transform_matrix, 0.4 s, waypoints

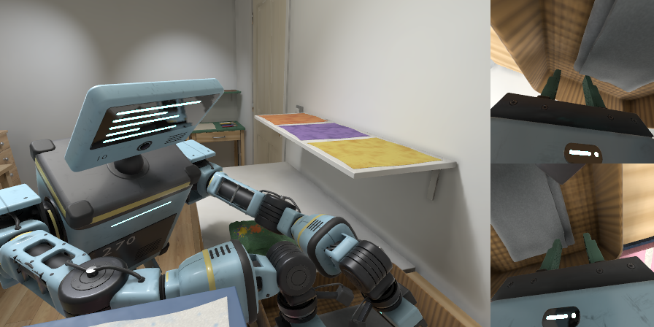R 656 44 71, 25 4 -97, 80 -57 19, 42. L 782 227 70, 43 33 -84, -80 57 -19, 43. Base. Camera 810 -309 598, -63 71 -33, 75 66 -1
right matrix: 0.545 0.800 0.253 0.656 0.820 -0.571 0.037 0.044 0.173 0.187 -0.967 0.071; gripper: 0.042
left matrix: -0.410 -0.802 0.435 0.782 -0.757 0.565 0.328 0.227 -0.509 -0.194 -0.839 0.070; gripper: 0.043
base: 0.000 0.000 0.000

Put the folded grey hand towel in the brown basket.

right matrix: 0.537 0.802 0.261 0.642 0.820 -0.569 0.059 0.042 0.196 0.182 -0.964 0.202
left matrix: -0.402 -0.805 0.436 0.769 -0.749 0.563 0.350 0.226 -0.527 -0.186 -0.829 0.202
